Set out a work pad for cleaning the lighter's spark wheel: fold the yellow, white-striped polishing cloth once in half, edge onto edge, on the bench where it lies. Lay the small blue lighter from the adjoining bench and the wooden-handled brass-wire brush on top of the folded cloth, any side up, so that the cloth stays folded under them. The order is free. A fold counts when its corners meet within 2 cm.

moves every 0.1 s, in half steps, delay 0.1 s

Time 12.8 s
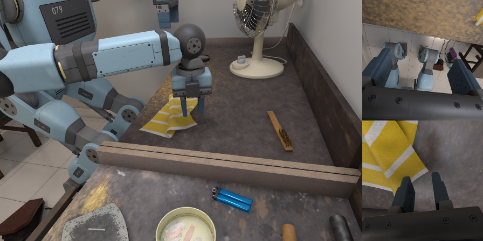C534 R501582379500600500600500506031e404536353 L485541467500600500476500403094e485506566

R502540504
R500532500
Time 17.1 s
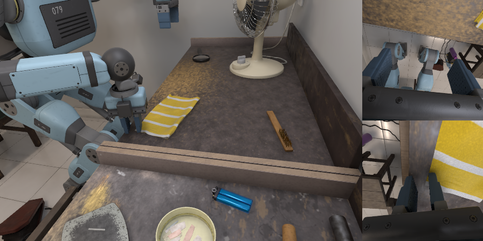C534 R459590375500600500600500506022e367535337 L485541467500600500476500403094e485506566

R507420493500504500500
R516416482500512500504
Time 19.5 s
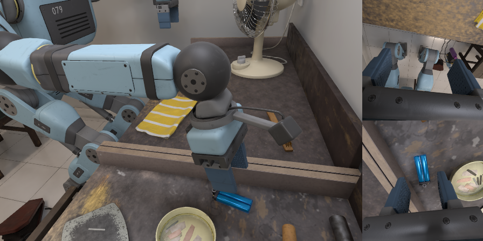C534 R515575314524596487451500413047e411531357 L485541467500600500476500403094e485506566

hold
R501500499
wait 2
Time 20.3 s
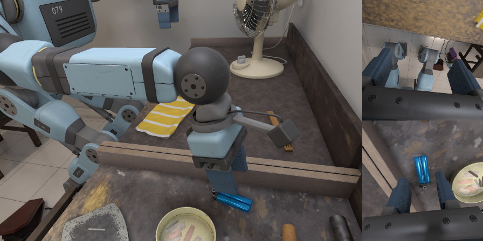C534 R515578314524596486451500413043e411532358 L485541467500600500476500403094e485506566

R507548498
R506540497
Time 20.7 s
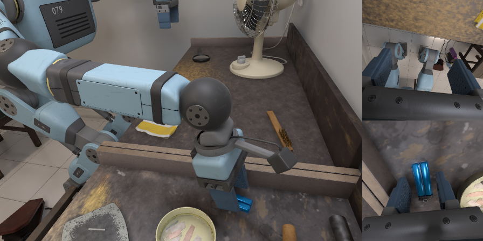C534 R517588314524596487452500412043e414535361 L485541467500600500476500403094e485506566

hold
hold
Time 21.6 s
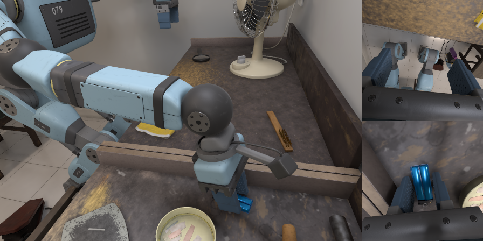C534 R517589314524596487452500412026e416536362 L485541467500600500476500403094e485506566

hold
hold
R500500500500500500490
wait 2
R496472502
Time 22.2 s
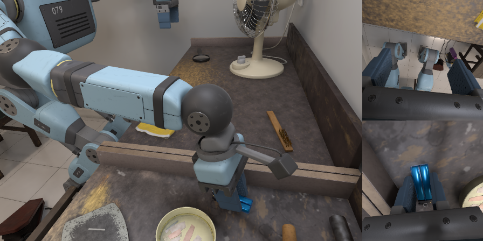C534 R517589314524596487452500412025e416536362 L485541467500600500476500403094e485506566

R492442506
R484420518500496500500
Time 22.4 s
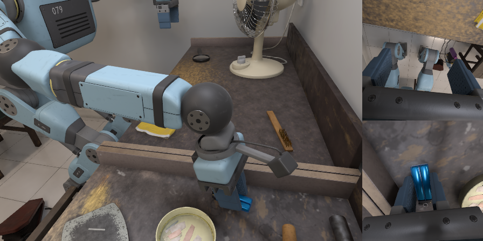C534 R517587314524596486452500412025e414535361 L485541466500600500476500403094e485506566

R477416533500486500500
R467446562500464500500
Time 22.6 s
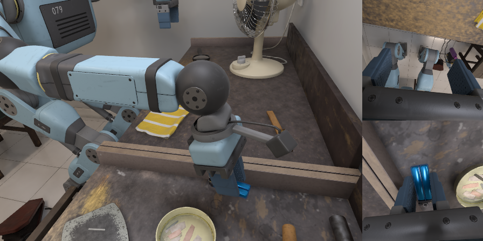C534 R515578316524596486453500412025e410533357 L485541467500600500476500403094e485506566

R458480592501444501500
R452498605501434501500
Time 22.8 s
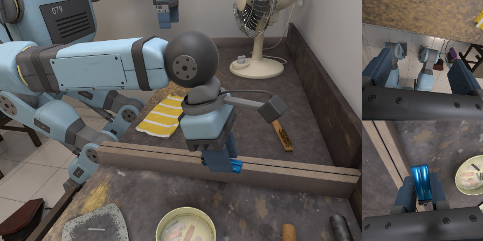C534 R512571322526596489464499407025e403533351 L485541467500600500476500403094e485506566

R450502609501432501500
R449504611503434500500
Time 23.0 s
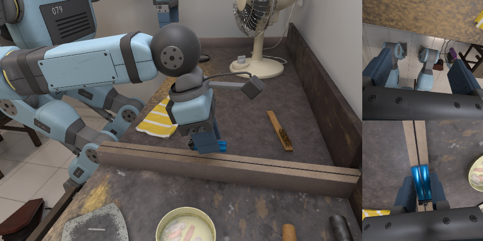C534 R507571334528596496488499401025e395535347 L485541466500600500476500403094e485506566

R450504609503434500500
R450504609501432501500
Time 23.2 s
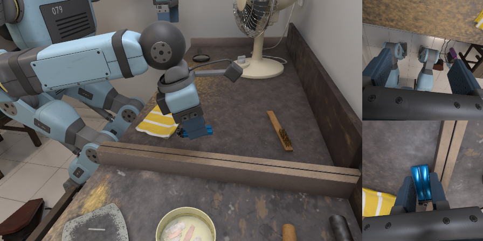C534 R501571346528596503513499401025e389536344 L485541467500600500476500403094e485506566

R450504609501434501500
R449504611501434501500
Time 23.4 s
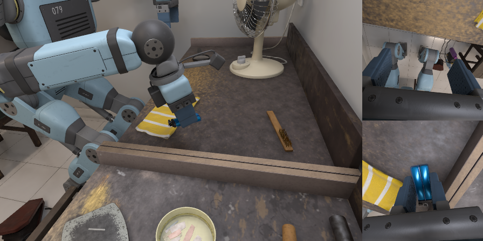C534 R496572358526596510538499407025e385537343 L485541467500600500476500403094e485506566

R450504609501434501500
R453508604501434501500
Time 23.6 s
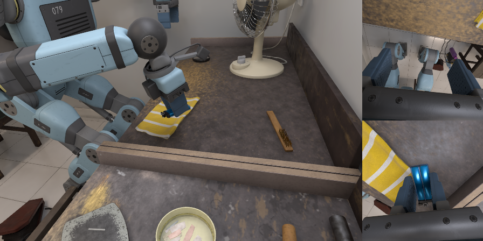C534 R491572370523596516560499420025e383538342 L485541467500600500476500403094e485506566

R455514595501438501500
R465526574501456501500
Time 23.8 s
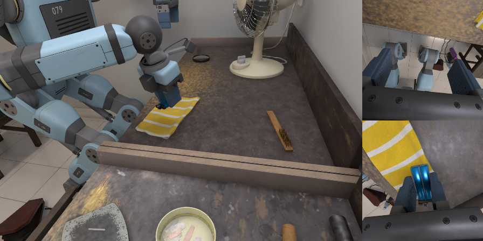C534 R486573382518596521578499437025e382539342 L485541467500600500476500403094e485506566

R476538549501476501500
R486548530
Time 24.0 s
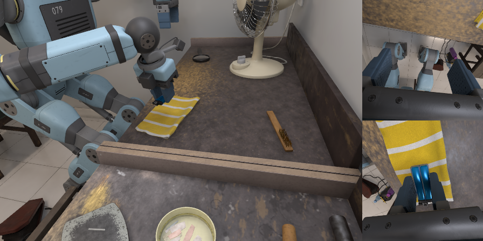C534 R481575391513596524588500452025e383540343 L485541467500600500476500403094e485506566

R491552519
R495546512
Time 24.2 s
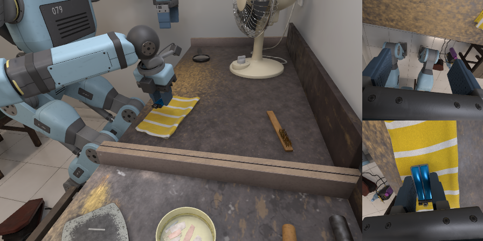C534 R480580394512596525589500455025e383542343 L485541467500600500476500403094e485506566

R497538509
R499520504
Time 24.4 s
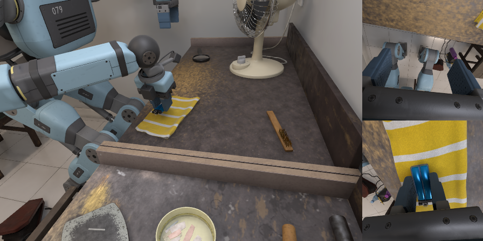C534 R479586396512596525589500455025e382545344 L485541467500600500476500403094e485506566

R499506501500498500515
hold
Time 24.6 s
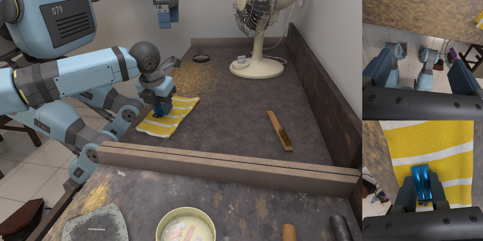C534 R479588396512596525589500455025e382546344 L485541467500600500476500403094e485506566

hold
hold
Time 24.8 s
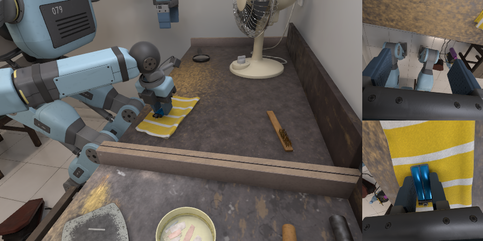C534 R479588396512596525590500456033e382546344 L485541467500600500476500403094e485506566

hold
hold
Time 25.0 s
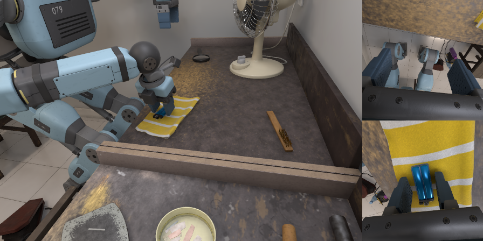C534 R479588396512596525590500456040e382546344 L485541467500600500476500403094e485506566

R501468499
R506440497500504497505
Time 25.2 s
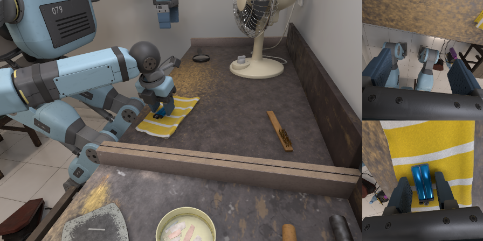C534 R479588396511596525590501456040e382546344 L485541467500600500476500403094e485506566

R528440490500524494500
R552458482501546493507
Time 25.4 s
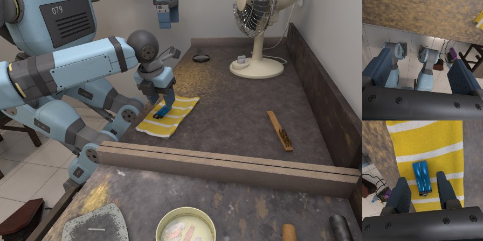C534 R480580396514596524588499452045e382543344 L485541467500600500476500403094e485506566

R573480475501560490500
R582494470499568486507
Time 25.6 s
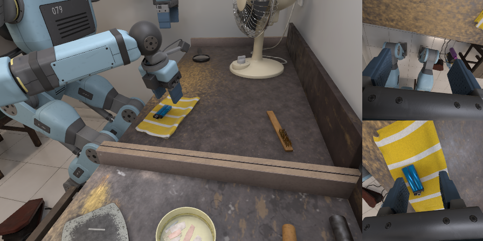C534 R487576393522595521576497435052e385542344 L485541467500600500476500403094e485506566

R585500467499574486500
R585500467499574486507
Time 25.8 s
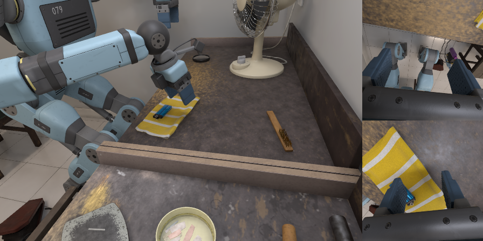C534 R496576389531594513556493417059e388543346 L485541467500600500476500403094e485506566

R585500467499574486500e548500528
R584500466499574486507e552504535
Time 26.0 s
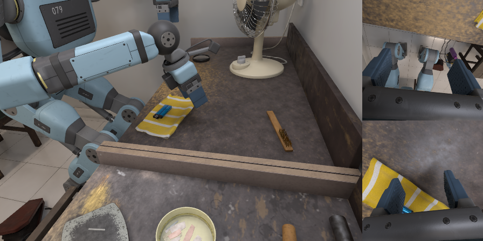C534 R506576385538592504530491405066e393544349 L485541467500600500476500403094e485506566

R584502466498574485500e557506542
R584502466498574485507
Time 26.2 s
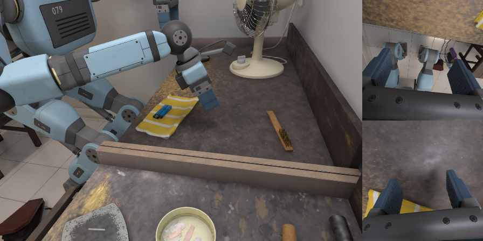C534 R515576381542590492501490400073e399544353 L485541467500600500476500403094e485506566

R582500464499574486500
R579500464499576486507
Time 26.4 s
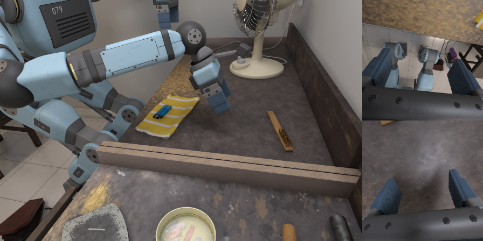C534 R524576377543588479473491404080e406544358 L485541467500600500476500403094e485506566

R579498467498574485500
R577500467498572485506
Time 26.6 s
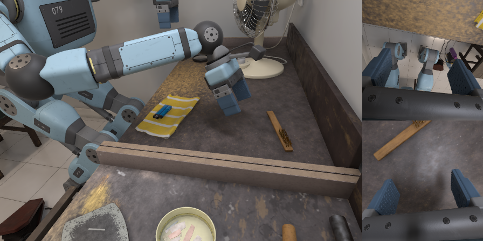C534 R533576373540586467446493416087e415544365 L485541467500600500476500403094e485506566

R571502470498568487500e578464592
R561502475500560489500e579446595
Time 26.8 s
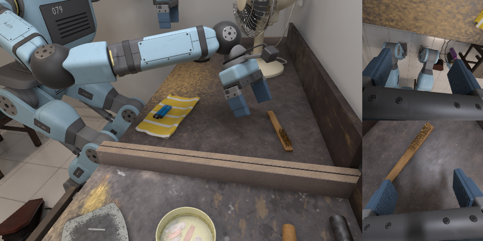C534 R541576369534584457425496434093e424542374 L485541467500600500476500403094e485506566

R543498483498542490500e557454577
R524496489497522494500
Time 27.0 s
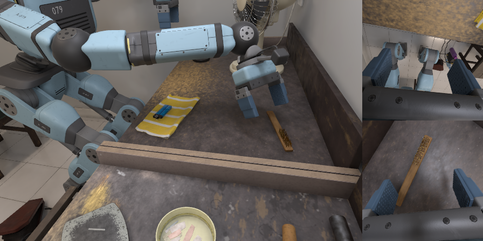C534 R547576366527583451413499451093e433536384 L485541467500600500476500403094e485506566

R508500494499510499500
hold
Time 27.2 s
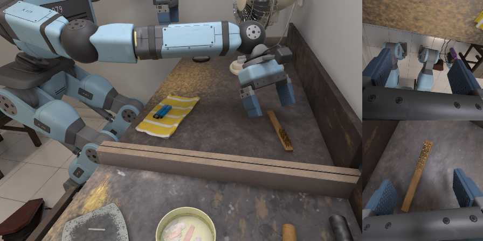C534 R549576366526582449410500456093e437533391 L485541467500600500476500403094e485506566

hold
hold
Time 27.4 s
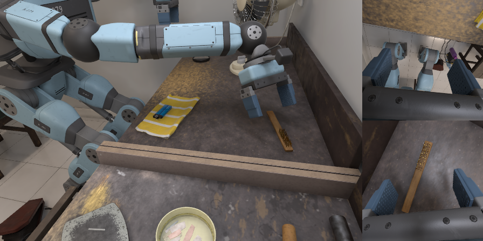C534 R549576366525582448410500457093e438533392 L485541467500600500476500403094e485506566

R500518508
R502536515500502500500e508504515
